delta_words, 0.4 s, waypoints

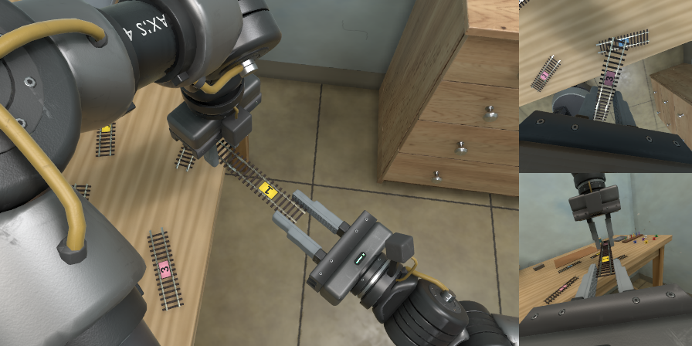R 48 572 219, -74 0 67, 67 0 74, 29. L -47 559 304, 0 100 0, 67 0 74, 29. Camera 1445, 1 90 43, 100 -1 0

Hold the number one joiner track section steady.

R up 1 near 1 close 14 L left 5 down 1 away 3 tipaway 0 close 13
